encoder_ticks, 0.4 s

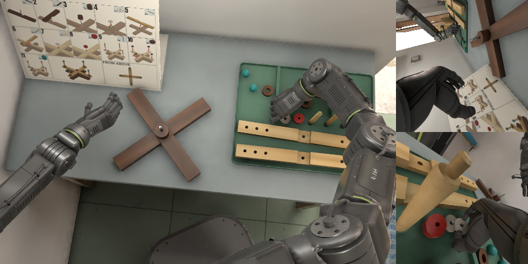R joints 27 49 -47 47 109 -75 -134, 401 -394 9, 10 8 -99, -23 97 5, 14, tips 14 20 90, 14 57 92, 5 37 58, -9 34 51, -18 33 46. L joints 63 41 -100 89 63 2 -67, 577 63 175, 83 -21 -51, 26 97 2, 49, tips 13 -8 104, 18 -70 106, 3 -70 105, -10 -71 102, -23 -73 91. Torso joints 855. Base. Camera 187 -37 1130, 23 -10 -97, -40 -92 0
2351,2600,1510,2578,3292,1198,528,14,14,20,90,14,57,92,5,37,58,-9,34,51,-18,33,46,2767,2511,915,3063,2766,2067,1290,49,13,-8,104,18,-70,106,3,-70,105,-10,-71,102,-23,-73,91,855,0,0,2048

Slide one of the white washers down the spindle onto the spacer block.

2344,2619,1513,2616,3294,1200,551,0,14,22,90,15,53,90,5,37,55,-9,34,49,-18,34,45,2767,2511,914,3063,2766,2068,1291,49,13,-8,104,18,-71,106,3,-70,105,-10,-71,102,-23,-73,91,855,0,0,2048
